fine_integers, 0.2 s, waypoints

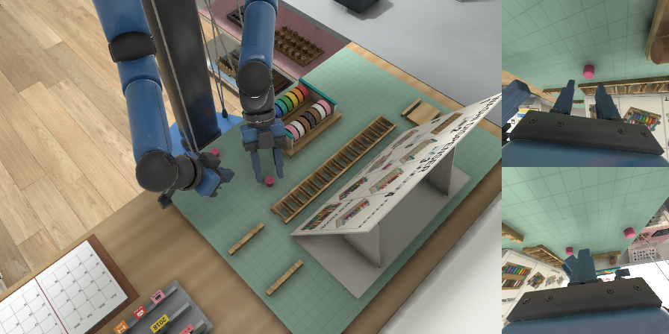R 440 -251 80, 0 64 -77, -100 0 0, 0. L 495 -171 61, 50 -29 -82, 50 86 0, 40. Base. Camera 856 -507 832, -44 34 -83, 67 74 -5
44034,-25132,8018,-18162,18214,6642,0,49546,-17069,6100,6611,24502,-2129,4000,0,0,0

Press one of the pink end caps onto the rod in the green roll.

44028,-25104,8001,-18077,18190,6682,0,49581,-16919,4358,6521,24535,-2169,4000,54,35,-8
